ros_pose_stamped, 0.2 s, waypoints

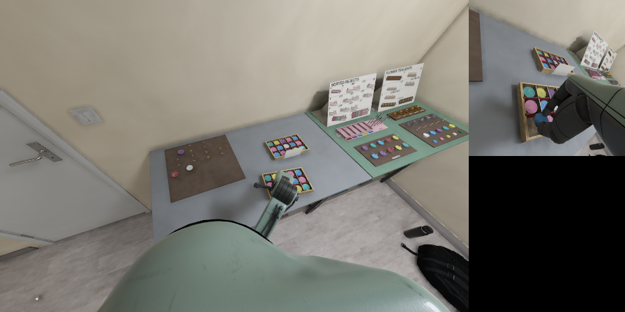R 360 -342 919, 1 -1 -100, 69 -73 2, 5, tips 19 39 148, 22 72 150, 8 54 76, -13 51 67. Base. Head -20 52. Camera 101 -26 1635, 58 -21 -79, -34 -94 0
pose: {position: {x: 0.3598, y: -0.3415, z: 0.9187}, orientation: {x: 0.929, y: 0.370, z: 0.002, w: 0.008}}
gripper: {position: 0.0050}
thumb: {thumb_x: 0.0191, thumb_y: 0.0392, thumb_z: 0.1483}
index: {index_x: 0.0217, index_y: 0.0724, index_z: 0.1503}
middle: {middle_x: 0.0081, middle_y: 0.0541, middle_z: 0.0759}
ring: {ring_x: -0.0134, ring_y: 0.0515, ring_z: 0.0671}
base: {forward: 0.0000, left: 0.0000, turn_left: 0.000}
head: {pan: -0.350, tilt: 0.906}

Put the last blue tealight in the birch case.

pose: {position: {x: 0.3611, y: -0.3410, z: 0.9066}, orientation: {x: 0.929, y: 0.370, z: 0.001, w: 0.009}}
gripper: {position: 0.0000}
thumb: {thumb_x: 0.0203, thumb_y: 0.0493, thumb_z: 0.1454}
index: {index_x: 0.0231, index_y: 0.0621, index_z: 0.1472}
middle: {middle_x: 0.0081, middle_y: 0.0541, middle_z: 0.0758}
ring: {ring_x: -0.0133, ring_y: 0.0515, ring_z: 0.0670}
base: {forward: 0.0000, left: 0.0001, turn_left: 0.000}
head: {pan: -0.348, tilt: 0.907}
